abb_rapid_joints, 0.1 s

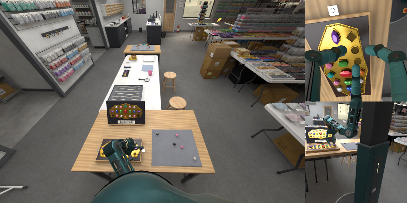R joints -20 1 115 -39 -102 -116, 392 39 82, 0 1 -100, -54 84 0, 42, tips 0 -29 152, 25 14 153, -26 15 153. Torso joints 791. Base. Head -19 45. Camera 107 -27 833, 67 -23 -71, -33 -94 0
MoveAbsJ [-19.5,0.7,115.5,-39.3,-101.6,-116.5], vmax, fine, tool0;
g_MoveTo 41.9;
Set_thumb [0.0,-29.2,152.3];
Set_index [25.1,14.5,152.8];
Set_middle [-25.6,14.8,152.6];
Set_torso [791.4];
Set_base [0.0,0.0,0.0];
Set_head [-19.4,45.0];

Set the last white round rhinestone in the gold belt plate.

MoveAbsJ [-9.6,-4.2,121.2,-37.9,-99.1,-121.5], vmax, fine, tool0;
g_MoveTo 42.1;
Set_thumb [0.0,-29.3,152.3];
Set_index [25.4,14.3,152.8];
Set_middle [-25.9,14.6,152.5];
